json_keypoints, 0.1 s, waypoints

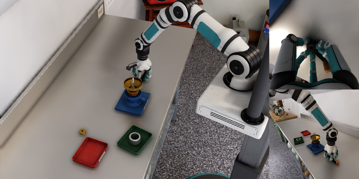R 646 -135 14, 0 0 -100, 25 -97 0, 31, tips 0 -34 146, 14 -2 143, 14 11 144, -14 11 144, -14 -3 143. Base. Camera -195 1241 1335, 41 -63 -66, -84 -55 0
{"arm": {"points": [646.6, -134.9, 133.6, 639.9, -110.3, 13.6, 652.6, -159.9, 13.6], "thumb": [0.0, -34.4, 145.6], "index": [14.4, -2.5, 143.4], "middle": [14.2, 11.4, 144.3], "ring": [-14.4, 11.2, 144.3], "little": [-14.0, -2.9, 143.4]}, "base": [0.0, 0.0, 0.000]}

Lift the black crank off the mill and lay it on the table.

{"arm": {"points": [646.3, -134.2, 146.3, 637.4, -102.4, 26.2, 654.5, -167.1, 26.4], "thumb": [0.0, -43.2, 145.6], "index": [26.0, -7.9, 144.0], "middle": [19.4, 22.9, 144.6], "ring": [-19.4, 22.2, 144.5], "little": [-25.4, -8.9, 144.2]}, "base": [0.2, 0.2, 0.000]}
